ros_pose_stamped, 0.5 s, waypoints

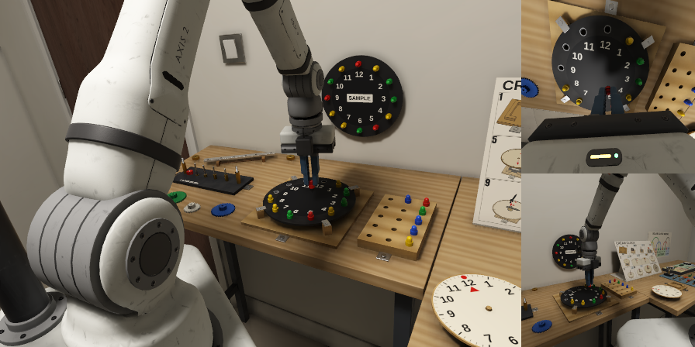R 472 293 92, 0 0 -100, 72 -70 0, 9. Base. Camera 84 -344 475, 35 83 -43, 89 -44 -13
pose: {position: {x: 0.4722, y: 0.2929, z: 0.0922}, orientation: {x: 0.921, y: 0.389, z: 0.000, w: 0.002}}
gripper: {position: 0.0085}
base: {forward: 0.0000, left: 0.0000, turn_left: 0.000}

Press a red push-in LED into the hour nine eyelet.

pose: {position: {x: 0.4312, y: 0.3880, z: 0.0833}, orientation: {x: 0.921, y: 0.389, z: 0.000, w: -0.001}}
gripper: {position: 0.0000}
